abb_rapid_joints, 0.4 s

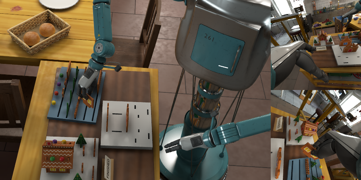R joints 87 70 -120 104 30 -40 84, 464 -412 210, 2 -1 -100, 97 -23 2, 2, tips 15 39 124, 21 56 125, 4 56 125. L joints 62 31 -77 78 94 -41 3, 499 45 242, -30 -40 -87, -79 61 -1, 96, tips 15 12 123, 21 -106 124, 4 -106 125. Torso joints 441. Base. Camera 1497 279 1624, -61 -28 -74, -49 87 8
T_ROB_R: MoveAbsJ [86.7,70.3,-120.5,103.6,30.1,-40.3,84.3], vmax, fine, tool0;
T_ROB_R: g_MoveTo 1.6;
T_ROB_R: Set_thumb [15.0,38.9,124.1];
T_ROB_R: Set_index [21.4,55.5,125.2];
T_ROB_R: Set_middle [3.9,55.5,125.3];
T_ROB_L: MoveAbsJ [61.5,31.3,-76.6,77.9,93.7,-41.4,2.7], vmax, fine, tool0;
T_ROB_L: g_MoveTo 96.0;
T_ROB_L: Set_thumb [15.1,12.0,123.1];
T_ROB_L: Set_index [21.2,-105.6,124.2];
T_ROB_L: Set_middle [4.1,-106.2,125.3];
Set_torso [441.1];
Set_base [0.0,0.0,0.0];

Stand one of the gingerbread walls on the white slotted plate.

T_ROB_R: MoveAbsJ [89.4,68.4,-123.7,107.8,31.2,-30.5,68.8], vmax, fine, tool0;
T_ROB_R: g_MoveTo 0.0;
T_ROB_R: Set_thumb [15.8,49.3,120.5];
T_ROB_R: Set_index [20.5,50.8,123.7];
T_ROB_R: Set_middle [4.1,51.7,123.4];
Set_base [-0.1,0.0,0.0];
